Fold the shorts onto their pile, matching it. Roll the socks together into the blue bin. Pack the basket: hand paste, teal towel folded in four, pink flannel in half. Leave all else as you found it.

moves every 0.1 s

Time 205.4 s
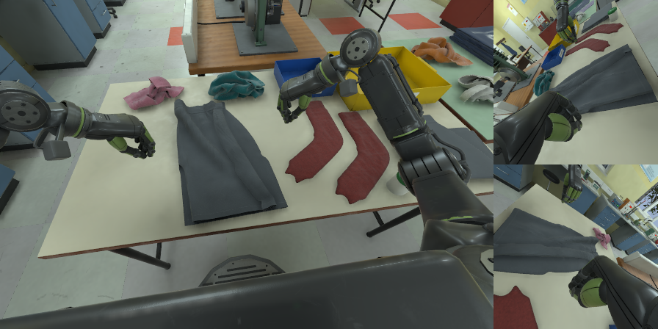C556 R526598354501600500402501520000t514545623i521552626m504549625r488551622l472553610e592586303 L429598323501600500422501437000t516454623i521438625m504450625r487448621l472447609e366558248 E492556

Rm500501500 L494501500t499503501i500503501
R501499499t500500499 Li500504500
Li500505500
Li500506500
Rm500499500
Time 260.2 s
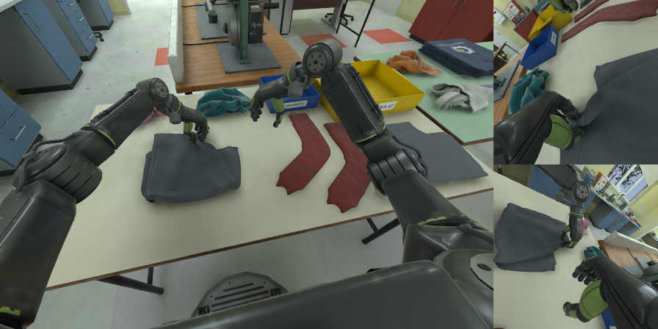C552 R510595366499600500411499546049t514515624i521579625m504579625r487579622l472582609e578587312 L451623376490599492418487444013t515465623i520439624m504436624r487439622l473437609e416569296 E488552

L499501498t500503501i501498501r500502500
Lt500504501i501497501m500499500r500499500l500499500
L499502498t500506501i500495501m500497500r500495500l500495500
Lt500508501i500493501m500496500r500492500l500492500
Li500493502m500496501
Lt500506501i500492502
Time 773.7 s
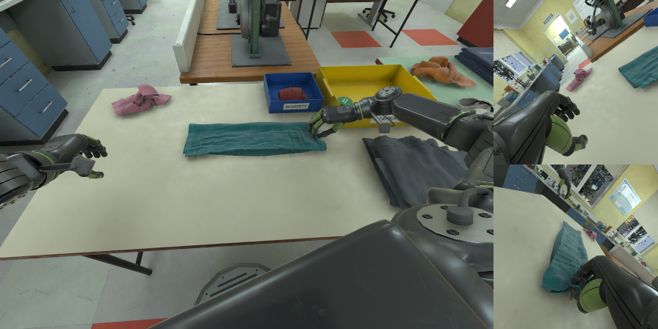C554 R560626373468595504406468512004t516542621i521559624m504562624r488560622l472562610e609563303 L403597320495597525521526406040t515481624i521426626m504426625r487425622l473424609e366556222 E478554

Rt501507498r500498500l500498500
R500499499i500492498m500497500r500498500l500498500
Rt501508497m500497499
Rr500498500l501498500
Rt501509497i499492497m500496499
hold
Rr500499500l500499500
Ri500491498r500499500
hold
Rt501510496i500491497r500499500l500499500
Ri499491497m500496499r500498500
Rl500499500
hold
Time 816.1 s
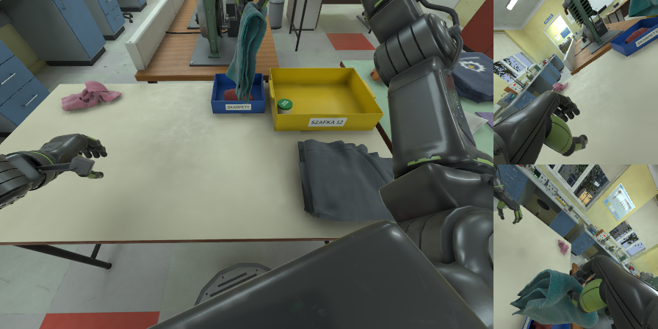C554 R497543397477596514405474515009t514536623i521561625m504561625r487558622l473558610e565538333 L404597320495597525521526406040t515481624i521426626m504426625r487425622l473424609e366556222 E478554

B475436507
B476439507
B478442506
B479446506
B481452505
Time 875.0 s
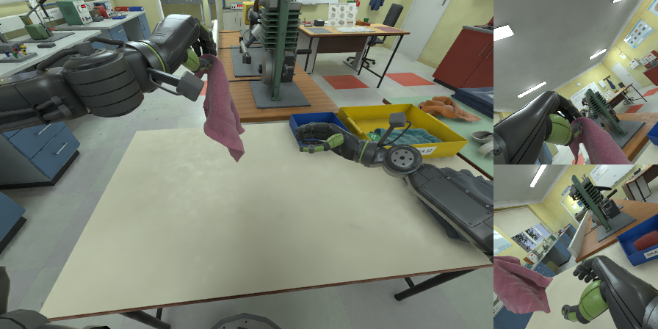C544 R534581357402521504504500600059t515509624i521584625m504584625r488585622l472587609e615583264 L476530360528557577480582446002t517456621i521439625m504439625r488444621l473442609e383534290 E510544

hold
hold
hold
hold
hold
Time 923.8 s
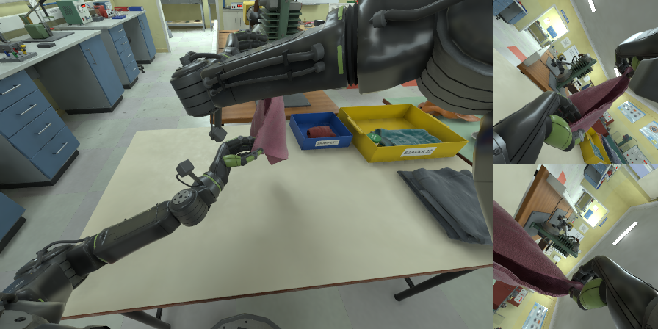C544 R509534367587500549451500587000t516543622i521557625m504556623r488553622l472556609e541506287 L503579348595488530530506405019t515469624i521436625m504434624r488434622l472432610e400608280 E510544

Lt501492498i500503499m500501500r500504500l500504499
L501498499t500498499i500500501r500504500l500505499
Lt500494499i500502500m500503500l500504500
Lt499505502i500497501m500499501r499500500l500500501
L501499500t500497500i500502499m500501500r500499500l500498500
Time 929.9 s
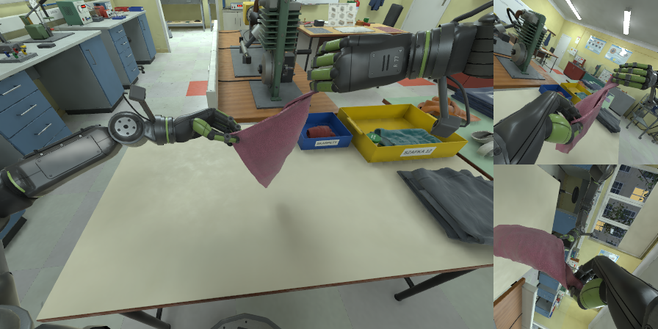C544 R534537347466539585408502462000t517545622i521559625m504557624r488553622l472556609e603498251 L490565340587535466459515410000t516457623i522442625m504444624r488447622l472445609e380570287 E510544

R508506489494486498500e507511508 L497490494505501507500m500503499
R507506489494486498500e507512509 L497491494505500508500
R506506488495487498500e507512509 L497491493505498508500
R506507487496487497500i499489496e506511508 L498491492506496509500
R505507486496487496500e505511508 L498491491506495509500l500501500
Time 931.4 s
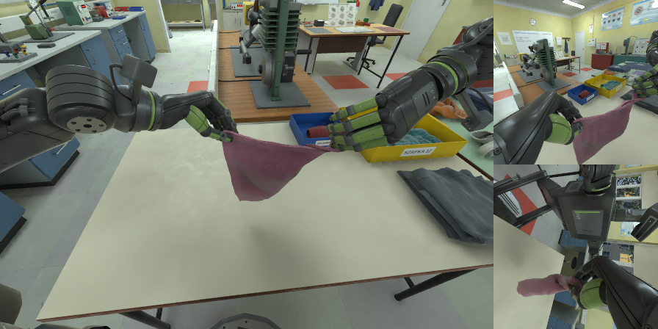C544 R540554321433565536453501412000t517546621i520561626m504557624r488553622l472556609e613517261 L487556328563578501471524407000t517456623i522441626m504444625r488447622l472446609e379552289 E510544

R503509482497491497500 L499495491504496507500
R502506488498494498500 L499497494502498504500
Rt500508497 L499499497501499502500
hold
Lr500501500
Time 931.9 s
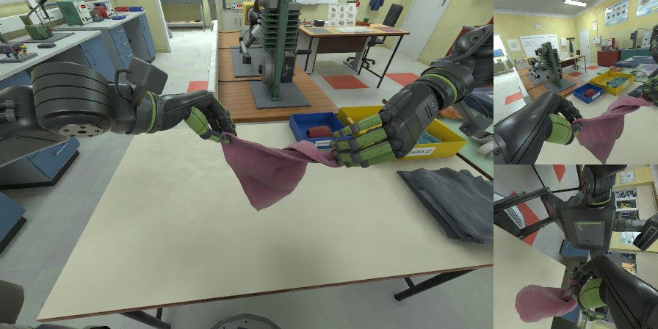C544 R540558317433568529461500408000t517546621i520561626m504557624r488553622l472556609e613519261 L486556326557582507474526407000t517456622i522442626m504445625r488447622l472446609e381550291 E510544

hold
hold
hold
R499499498
hold
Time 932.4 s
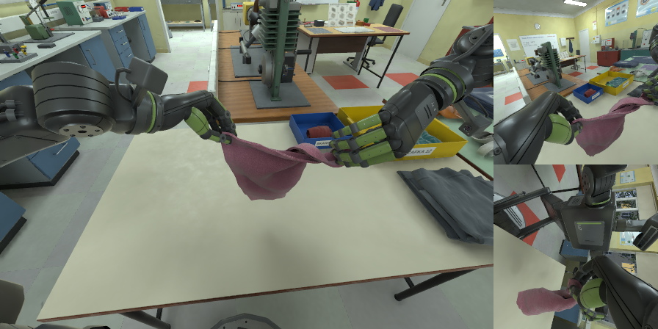C544 R540558316433568529461500408000t517547621i520561626m504557624r488553622l472556609e613519262 L487556326557582507474526407000t517456622i522442626m504445625r488448622l472446609e381550291 E510544

hold
hold
hold
hold
hold
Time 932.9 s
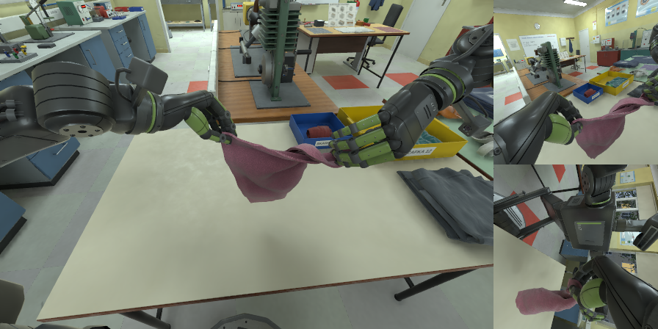C544 R540558316433568529461500408000t517547621i521561626m504557624r488553622l472556609e613519261 L487556326557582507474526407000t516456622i522442626m504445625r488448622l472446609e381550291 E510544

hold
hold
hold
hold
hold
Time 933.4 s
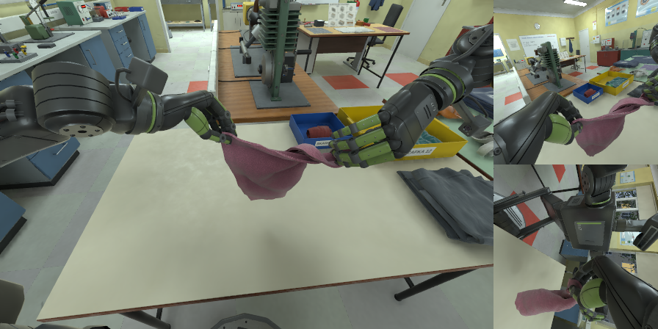C544 R540558316433568529461500408000t517547621i521561626m504557624r488553622l472556609e613519261 L487556326557582507473526407000t516456622i522442626m504445625r488448622l472446609e381550291 E510544

hold
hold
hold
hold
hold
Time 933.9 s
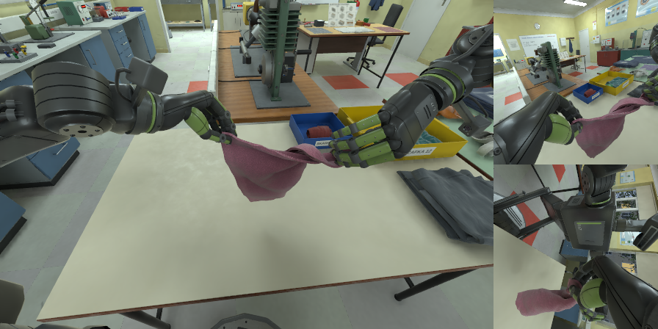C544 R540558316433568529461500408000t517547621i521561626m504557624r488553622l472556609e613519261 L487556326557582507473526407000t516456622i522442626m504445625r488448622l472446609e381550291 E510544

hold
hold
hold
R500498503501505501500 L501499503
R499497507503509503500 L501498507
R500497508503511504500 L502498509
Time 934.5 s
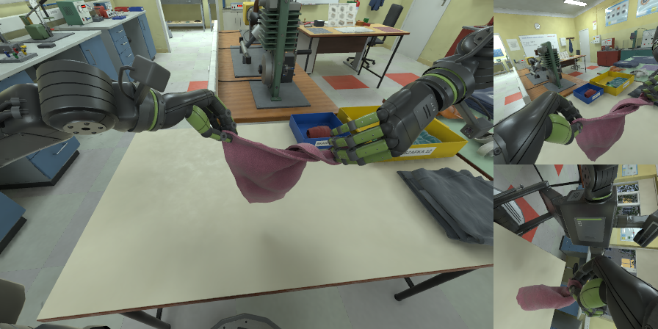C544 R540557318434566534455501411000t517546621i521561626m504557624r488553622l472556609e615519260 L487556328557582507474526407000t516456622i522442626m504445625r488448622l472446609e381550291 E510544

R500498508503512504500 L502498509
R499498508504512503500 L502497509
R499497508504512503500 L502497509
R499497508503513504500 L502497509500501500500
R499498509503513504500 L502497510t501487495
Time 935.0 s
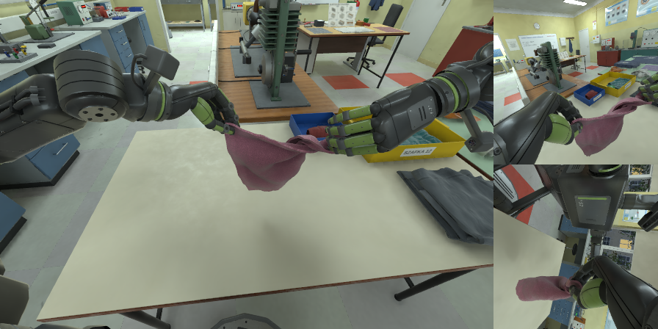C544 R540556324439559553435502424000t517546621i521561626m504557624r488553622l472556609e618522255 L488555334557582506473526407000t516456622i522442626m504445625r488448622l472446609e383551294 E510544

R499498509504513504500 L502498510
R499498509504513504500 L501498510
R498498508504514504500 L501497510i499511496
R498498508504514504500e504501490 L502497509
R498498508504514504500e503500490 L502498509
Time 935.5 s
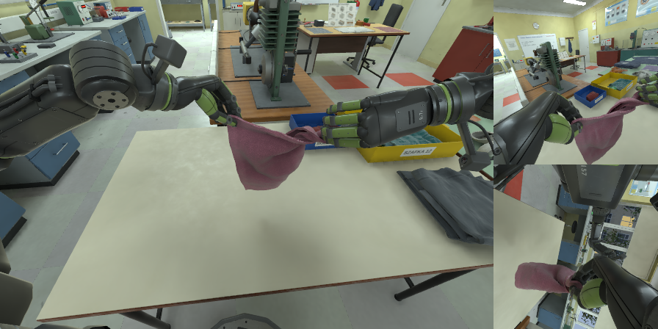C544 R539555330451551571418501443000t517546621i521560626m504557624r488553622l472556609e621523250 L489554340557582506472525407000t517456623i522442626m504444625r488448622l472446609e385551296 E510544

R499498509505514504500e502500492 L501498510
R498499509505515503500 L502498511
R497498510504515501500 L502498511
R498499510504515500500 L502498511
R498498511505516501500 L502498512
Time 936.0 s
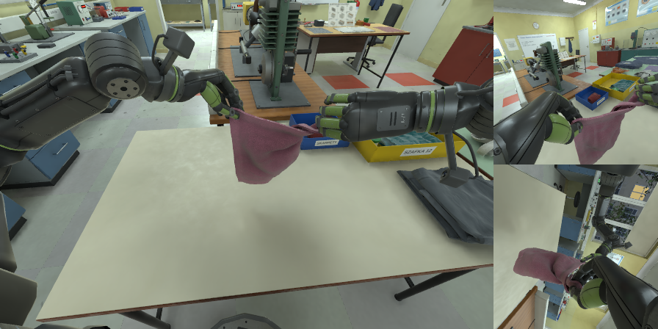C544 R539555337471543586405502468000t517546622i521560626m504557624r488553622l472556609e620520247 L490553346557582506473525407000t517456623i522442626m504444625r488448622l472446609e388551299 E510544

R498498511505516501500 L502498512e504498504
R498498511505516500500 L502498512e505496504
R498499511505516500500 L502497511
R498499510505517501500 L502497510
R498498509505517501500 L501498509
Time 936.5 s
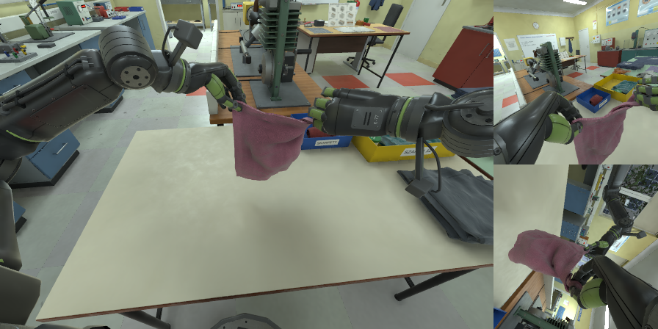C544 R539554344498535594400502498000t516545622i521560625m504557624r488553622l472556609e612508249 L491552353557582506472526407000t517456623i522442626m504444625r488448622l472446609e391550302 E510544

R498499507505517501500e477478512 L501499507
R498499505504517501500e479484514 L501499504
R498500503503517501500e480487515 L501499502
R499499501498516502500e479486511 L501499501
R499498499493514504500e480485505
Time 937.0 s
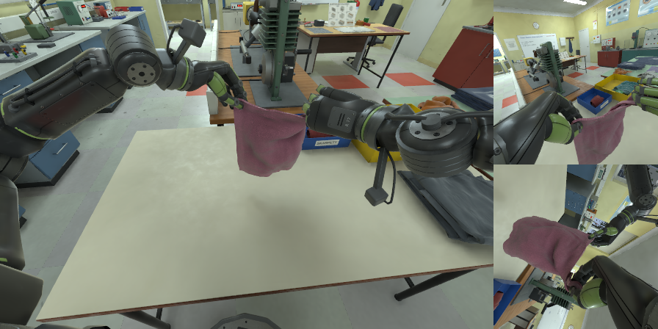C544 R539554347527532591404499529000t516545622i521559625m504557624r488553622l472556609e600498255 L492552355557582506473526407000t517456623i522442626m504444625r488448622l472446609e392550303 E510544

R498496500491514506500e480485502
R498497500490514507500e480487503
R498497501490513507500e481488503
R499497501490513506500e483490503
R499498501489514506500e484493504
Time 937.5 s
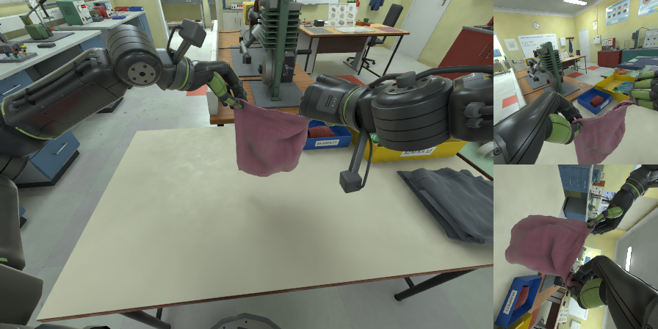C544 R539554347543551574415496552000t516545622i521559625m504557624r488553622l472556609e590492256 L492552356557582506473526407000t517456623i522442626m504444625r488448622l472446609e392550303 E510544

R499498500489514507500e486495505
R499497500490513507500e490497507
R499497500490513507500e493501510
R500498501490513508500e498506512
R500498500491512509500e504510512 L500499498
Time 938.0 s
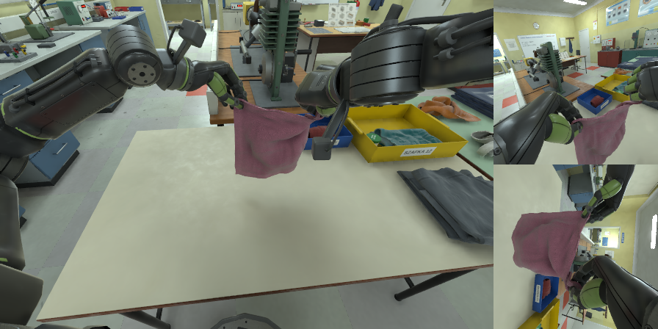C544 R539553347551569550431499573000t516545622i521559625m504557624r488553622l472556609e586491260 L492552356557582506473526407000t517456623i522442626m504444625r488448622l472446609e392550303 E510544

R501497499492510511500e511513511 L500498497
R502498497492509513500e515514509 L500499496
R503498496492509514500 L501499495
R503498496493508514500 L501499494
R502498495493508514500 L499499493
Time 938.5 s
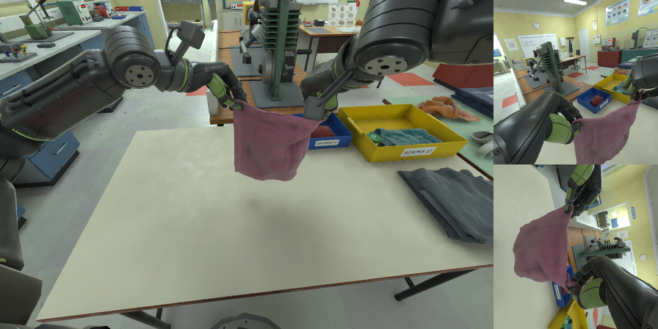C544 R539554345540587530446496584000t516545622i521559625m504557624r488553622l472556609e592497264 L492553354557582506473526407000t517456623i522442626m504444625r488448622l472446609e391550302 E510544

R502498494493509514500 L499500492
R503499493493509514500 L499500492
R503499493493508514500 L499500492
R503499492493508514500 L499500491
R503500492493508513500 L499500491
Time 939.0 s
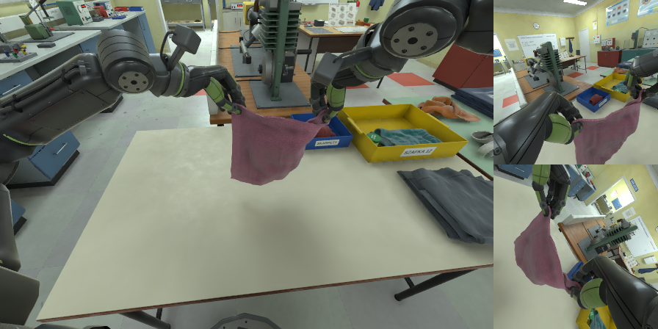C544 R539554342519597512461496592000t516545622i521559625m504557624r488553622l472556609e597501263 L491553350557582506473526407000t517456623i522442626m504444625r488448622l472446609e390551300 E510544

R503500492493508513500 L499499491
R503499492493508513500e509505496 L499499491
R503499493493507513500e509506495 L499500492
R503500493494507514500 L499500492
R503501492494507514500 L499500492
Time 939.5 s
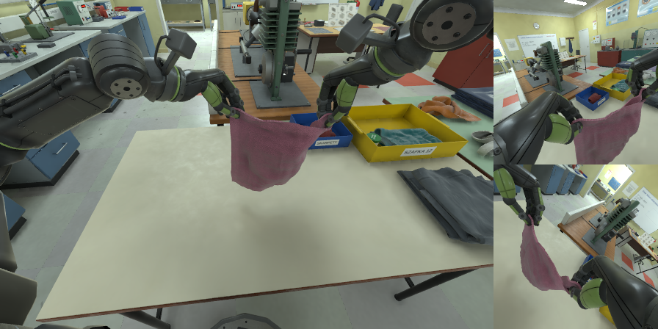C544 R539554338495600498475500597000t516545622i521559625m504557624r488553622l472556609e603505261 L490554346557582506473526407000t517456623i522442626m504444625r488448622l472446609e388551299 E510544

R503500492495506514500 L499499491
R503500492495506514500 L499500491
R502501491495506513500 L499500491
R502501491495506513500 L499500491
R502501491495506513500 L499500491
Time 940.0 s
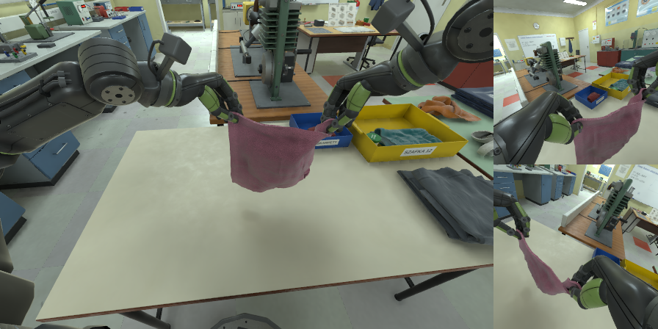C544 R540555333469595491486505599000t516545622i521559625m504557624r488553622l472556609e611511257 L489554342557582506473526407000t517456623i522442626m504444625r488448622l472446609e386551297 E510544

R503501491495506513500 L499501491
R503501491496505513500 L499501491
R502502491496505512500e511509490 L498500491
R502501491496506512500 L498500491
R501501490495506512500 L498500491
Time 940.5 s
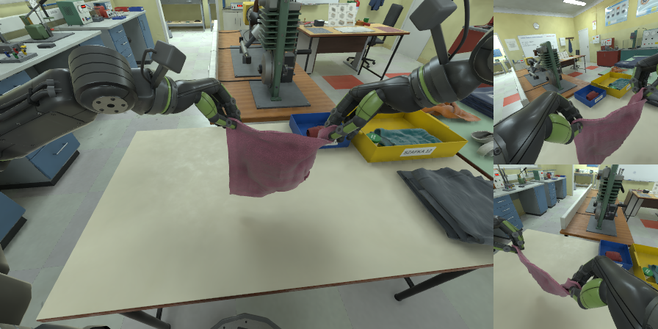C544 R540556329447584488495511599000t516545622i521559625m504557624r488553622l472556609e617517252 L488555338557582506473526407000t517456623i522442626m504444625r488448622l472446609e384551295 E510544

R502502491495505512500 L498500490
R502502491496505511500 L499500491
R502502491496505511500 L499500491
R501502491496504511500 L498500491
R501501491497504509500 L498500492
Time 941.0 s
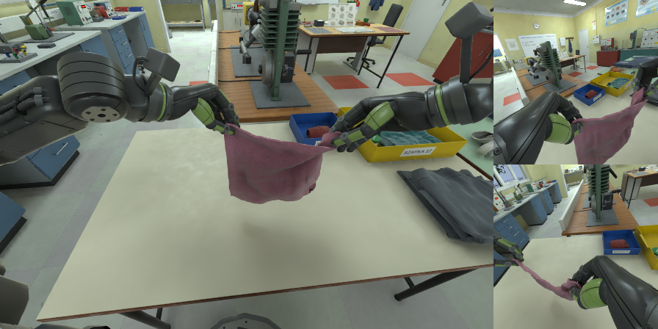C544 R540557324429569487501519598000t516545622i521559625m504557624r488553622l472556609e623525247 L488556333557582506473526407000t517456623i522442626m504444625r488448622l472446609e383551293 E510544

R501500494498503505500 L499500495
R500499497499501502500
hold
hold
hold
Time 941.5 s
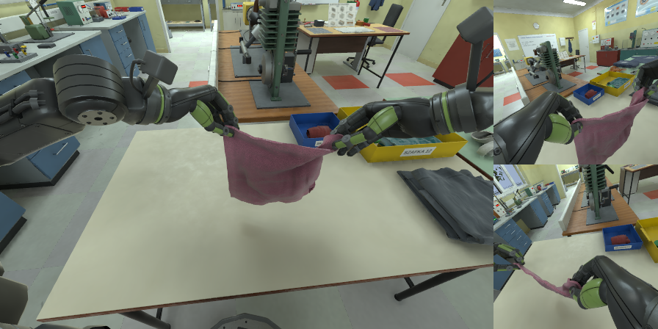C544 R540557323425565488502521598000t516545622i521559625m504557624r488553622l472556609e624526245 L487556332557582506473526407000t517456623i522442626m504444625r488448622l472446609e382551293 E510544

L500499498
R500499499
hold
hold
hold
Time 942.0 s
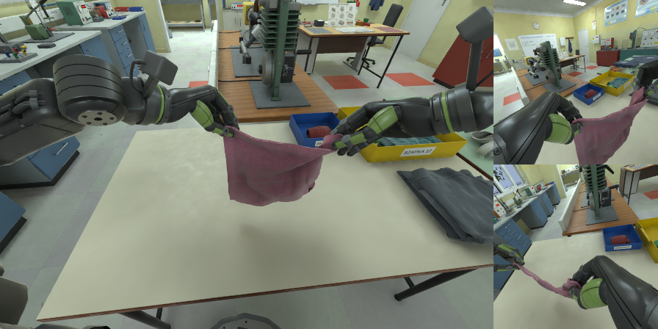C544 R540557323425565488502521598000t516545622i521559625m504557624r488553622l472556609e624526245 L487556332557582506473526407000t517456623i522442626m504444625r488448622l472446609e382551293 E510544

hold
hold
hold
hold
hold
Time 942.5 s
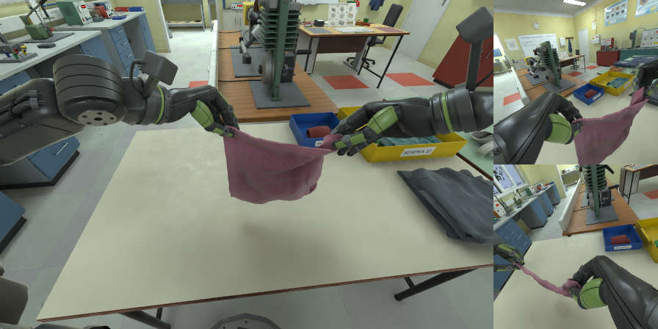C544 R540557323425565488502521598000t516545622i521559625m504557624r488553622l472556609e624526245 L487556332557582506473526407000t517456623i522442626m504444625r488448622l472446609e382551293 E510544

hold
hold
hold
hold
hold
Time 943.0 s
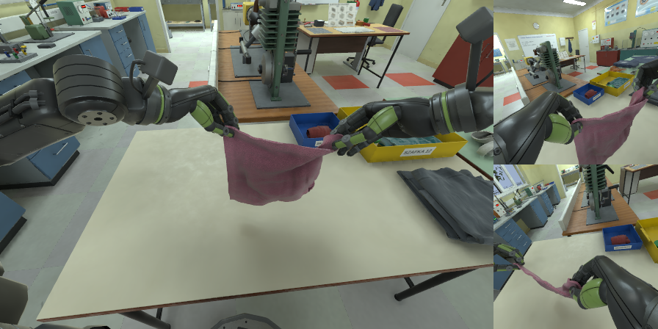C544 R540557323425565488502521598000t516545622i521559625m504557624r488553622l472556609e624526245 L487556332557582506473526407000t517456623i522442626m504444625r488448622l472446609e382551293 E510544

hold
hold
hold
hold
hold
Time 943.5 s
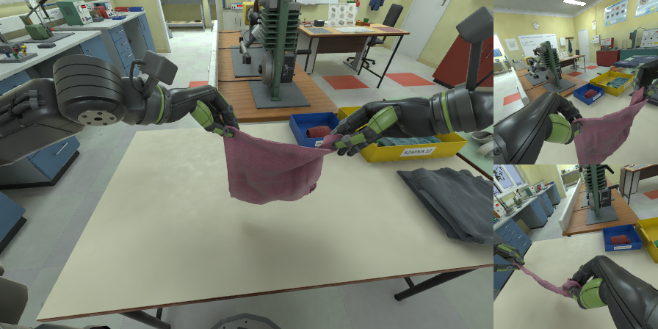C544 R540557323425565488502521598000t516545622i521559625m504557624r488553622l472556609e624526245 L487556332557582506473526407000t517456623i522442626m504444625r488448622l472446609e382551293 E510544

hold
hold
hold
hold
hold
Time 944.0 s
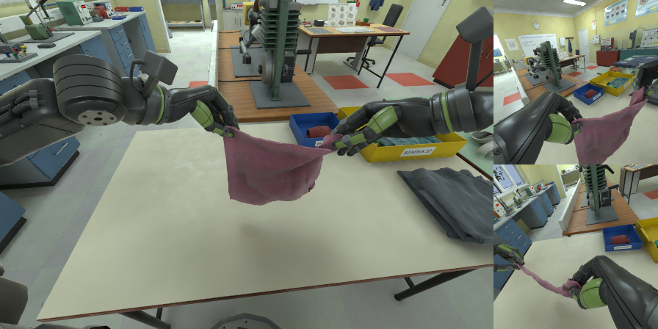C544 R540557323425565488502521598000t516545622i521559625m504557624r488553622l472556609e624526245 L487556332557582506473526407000t517456623i522442626m504444625r488448622l472446609e382551293 E510544

hold
hold
hold
hold
hold
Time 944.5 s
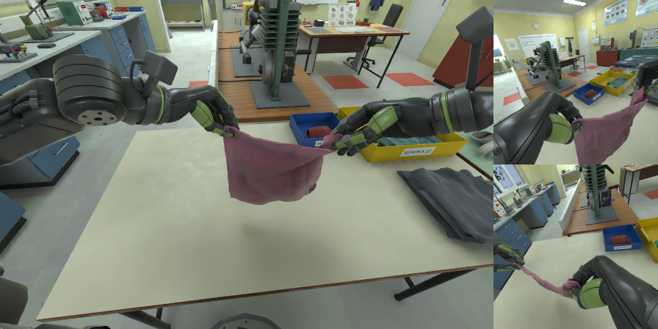C544 R540557323425565488502521598000t516545622i521559625m504557624r488553622l472556609e624526245 L487556332557582506473526407000t517456623i522442626m504444625r488448622l472446609e382551293 E510544

hold
hold
hold
hold
hold
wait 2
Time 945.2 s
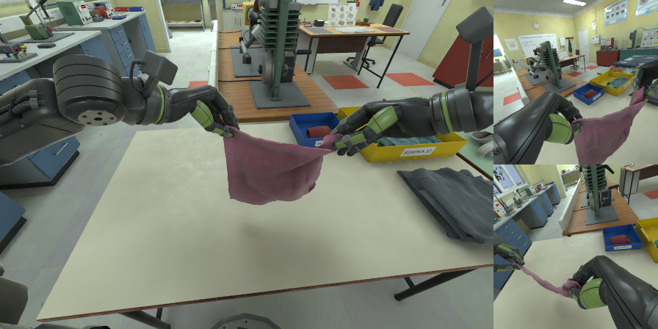C544 R540557323425565488502521598000t516545622i521559625m504557624r488553622l472556609e624526245 L487556332557582506473526407000t517456623i522442626m504444625r488448622l472446609e382551293 E510544

hold
hold
hold
R500507499499502501500 L500507499
R501515500498504502500 L500514500
R502519501497505502500 L500518501
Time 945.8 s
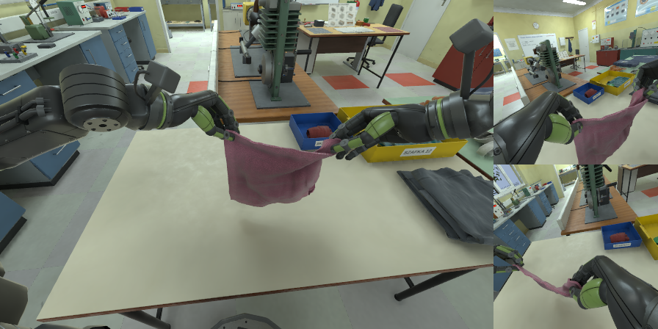C544 R540561323424564489505523597000t516545622i521559625m504557624r488553622l472556609e624527245 L488559332557582506473526407000t517456623i522442626m504444625r488448622l472446609e382553293 E510544

R502518502496505502500e500501501 L500517502
R502518503497505502500e498498502 L500517503
R502517506497504501500e499501505 L501517505
R502516510497503500500e498502510 L502517510
R503516515498502500500e496500513 L503516515
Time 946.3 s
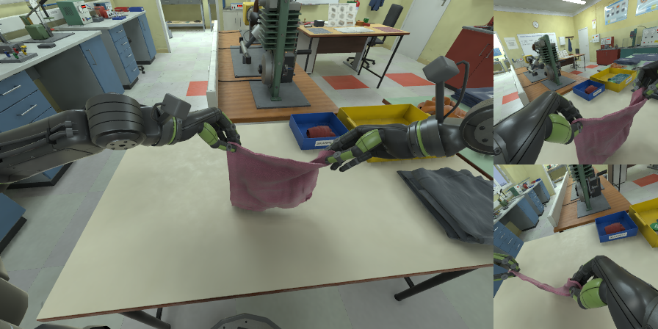C544 R541571327422562491512529595000t516545622i521559625m504557624r488553622l472556609e624528248 L488569336557582506473526407000t517456623i522442626m504444625r488448622l472446609e382557292 E510544

R503515517499502500500e495501515 L503515517500499501500
R503514518499503500500e495502515 L504514518499498502500
R504512519e495502515 L505513518499498503500
R504512520500502500500 L504512519499497504500
R504511520500502500500 L504511520498497505500
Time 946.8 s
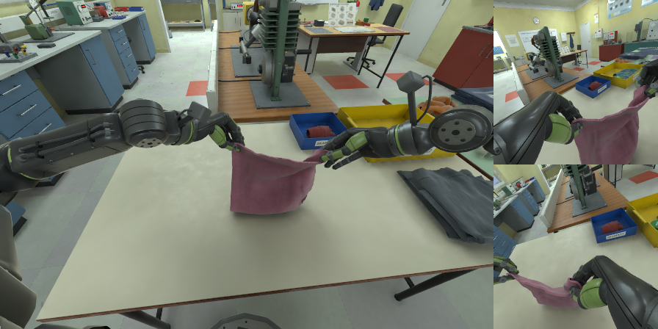C544 R543579337421561493515531594000t516545622i521559625m504557624r488553622l472556609e621529256 L490577346553584506475523406000t517456623i522442626m504444625r488448622l472446609e386560297 E510544

R503512520500502500500 L504512520498497504500e514499513
R503512520 L504512520498497504500
R503513519 L504513519498498503500
R504513519 L504514519498498503500
R504513519 L504514519498498503500
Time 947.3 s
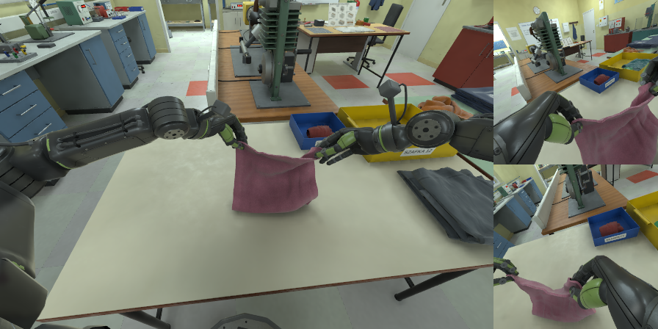C544 R545586348421561494517531594000t516545622i521559625m504557624r488553622l472556609e618534264 L492585357547588504477517404000t516456623i522442626m504444625r488448622l472446609e393561303 E510544

R504513518 L504513518498498503500
R503514517 L504514517498498503500
R503515516 L503515516499499503500
R503514516e493510513 L503514515499500502500
R503514515e492510514 L503514515499500502500
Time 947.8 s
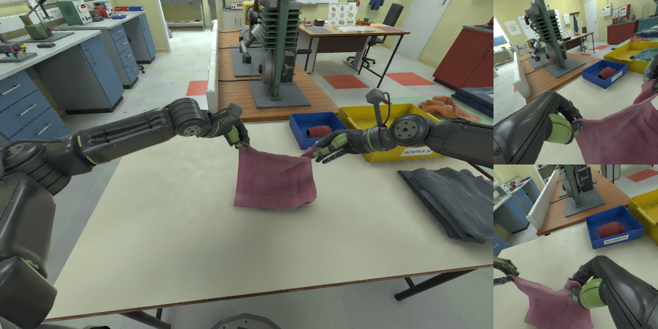C544 R547595358421562493516531594000t516545622i521559625m504557624r488553622l472556609e614540272 L494593367542591502479512403000t516456623i522442626m504444625r488448622l472446609e400563308 E510544

R502513514 L503514514499499502500
R502513513 L502513513
R502513512 L502513512499500501500
R502512512 L502513512499500502500
R502510510 L502511510
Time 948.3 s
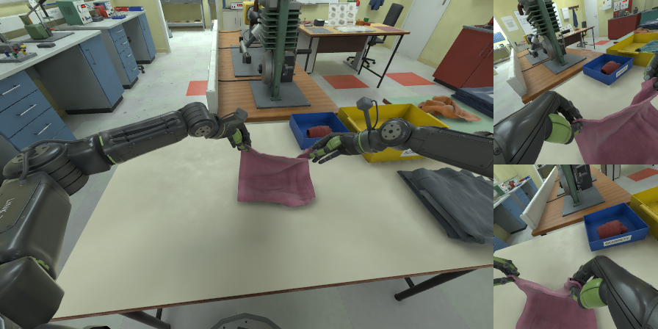C544 R548602366422562493516531594000t516545622i521559625m504557624r488553622l472556609e611547277 L495601375539592500479509403000t516456623i522442626m504444625r488448622l472446609e405566311 E510544

R501506505501501501500 L501506505500500501500
R500501501
hold
R500498499 L499498499
hold
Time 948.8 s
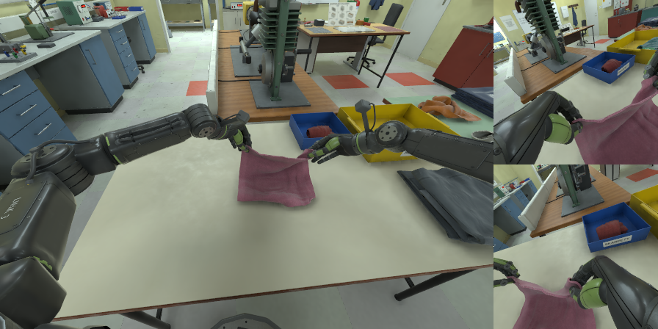C544 R548604368421561495517530594000t516545622i521559625m504557624r488553622l472556609e610549278 L496603376538592500479508403000t516456623i522442626m504444625r488448622l472446609e406566311 E510544

hold
L500498500
L499498500
hold
hold
hold
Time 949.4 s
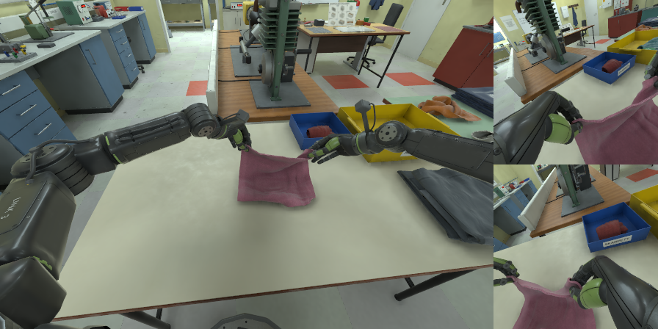C544 R548604368421561495517530594000t516545622i521559625m504557624r488553622l472556609e610549278 L495603377539592500479509403000t516456623i522442626m504444625r488448622l472446609e406566311 E510544

R501498504 L501499505
R502498510 L502498511
R503498514499499500500 L503498514499499500500
R503498515 L503498515
R503497515500500500500 L503498516499500501500e514495507
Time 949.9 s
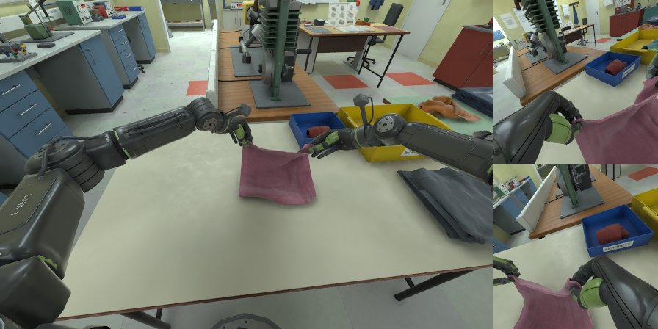C544 R550604374421561493516531594000t516545622i521559625m504557624r488553622l472556609e607551282 L497602383538592499479507402000t516456623i522442626m504444625r488448622l472446609e411566313 E510544

R503498514 L503497515499500501500t501486494e514493507
R503497513 L502497514499500500500
R502498511 L502498511499500500500
R502499506 L501498507
hold
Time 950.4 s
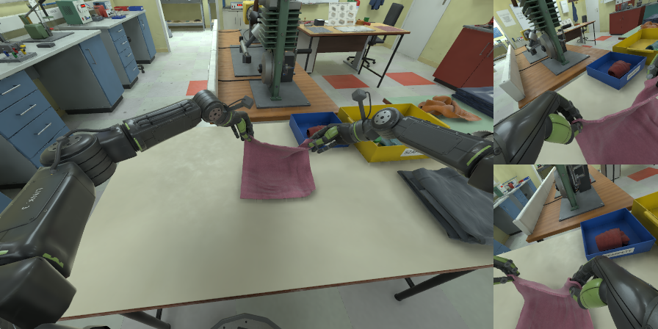C544 R551604380421561493516531594000t516545622i521559625m504557624r488553622l472556609e602554286 L498602390538593497479505402000t516456623i522442626m504444625r488448622l472446609e416564316 E510544

R500497499
hold
hold
hold
hold
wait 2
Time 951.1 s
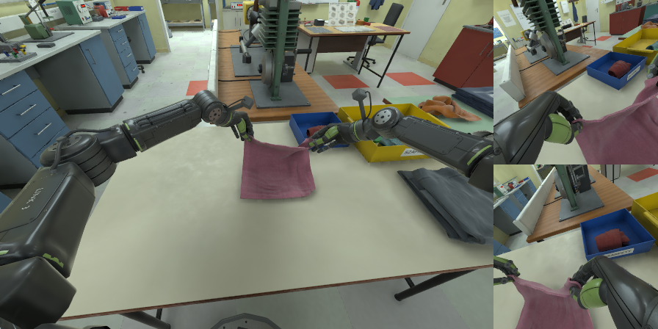C544 R551603380421561494517531594000t516545622i521559625m504557624r488553622l472556609e602554286 L498602390538593497479505402000t516456623i522442626m504444625r488448622l472446609e416564316 E510544

R499501496500501500500 L499500493502499500500
R498502493500503500500 L498501488504498499500
R498502491500504500500e506495495 L497501484505497499500
R497503491500503501500e505494494 L497501483505497499500
R497504491500503501500 L496503482505497499500
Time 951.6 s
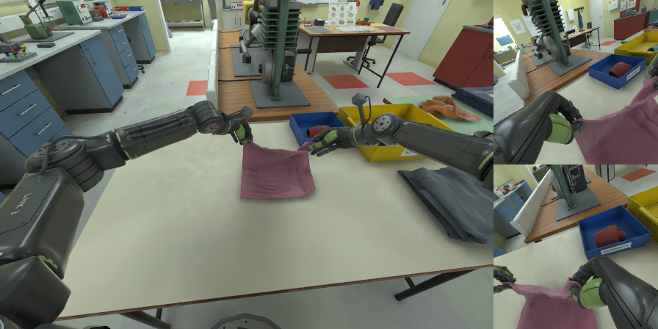C544 R550605377420560498521531593000t516545622i521559625m504557624r488553622l472556609e605551284 L497603384539592506484513402000t516456623i522442626m504444625r488448622l472446609e411566314 E510544

R497505491500504501500 L496505482506497499500
R496506490500504501500 L498505482507498499500
R496506489500504501500 L498505482507499499500
R495506489500504500500 L498506481508499499500
R494507489500504500500 L498508481508499499500e490510491
